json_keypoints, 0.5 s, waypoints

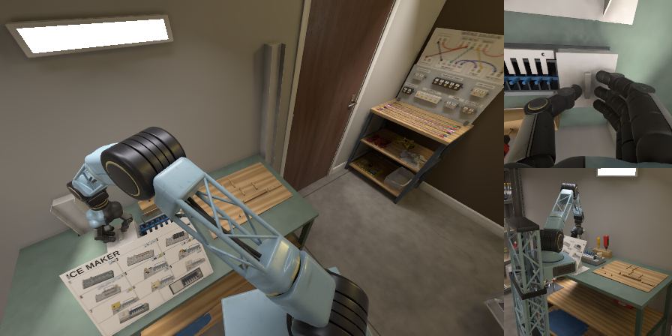R 575 656 147, -3 9 -100, -33 94 10, 21, tips 0 -23 175, 30 22 178, 0 22 178, -30 22 178. Base. Camera 20 184 928, 71 -17 -69, -24 -97 0
{"arm": {"points": [579.2, 645.1, 266.7, 581.8, 636.8, 145.2, 568.3, 675.7, 149.3], "thumb": [0.0, -23.1, 175.5], "index": [30.3, 21.9, 178.0], "middle": [0.0, 21.6, 177.7], "ring": [-30.3, 22.1, 177.9]}, "base": [0.0, 0.0, 0.000]}

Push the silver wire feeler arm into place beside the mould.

{"arm": {"points": [588.7, 634.6, 287.8, 590.4, 623.0, 166.2, 581.0, 667.4, 170.4], "thumb": [0.0, -24.9, 175.8], "index": [30.3, 23.9, 178.0], "middle": [0.0, 23.6, 177.7], "ring": [-30.3, 22.4, 177.9]}}
